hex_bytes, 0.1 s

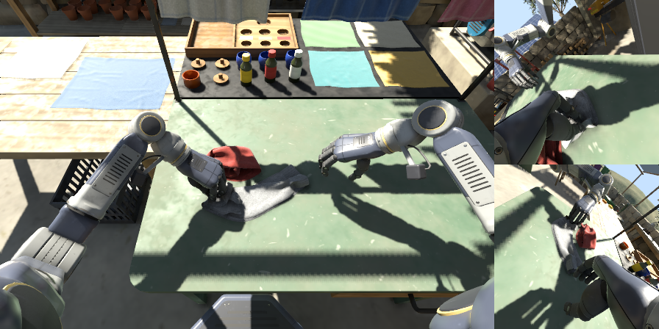R 237 529 341, 0 100 0, -97 -1 26, 50, tips 15 14 125, 21 79 125, 4 79 125, -12 80 122, -28 82 109. L -94 582 308, 12 99 -5, -93 13 34, 0, tips 15 -40 126, 22 -52 126, 4 -53 125, -13 -48 122, -28 -49 109. Base. Head 0 55. Camera 1402, 0 82 57, 100 0 0

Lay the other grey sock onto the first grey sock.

8008008008008008007A88008008008008008008008008008008008008008008008027F17C4800800800FFF800800800800800800800800800800800800800800800800800800800800
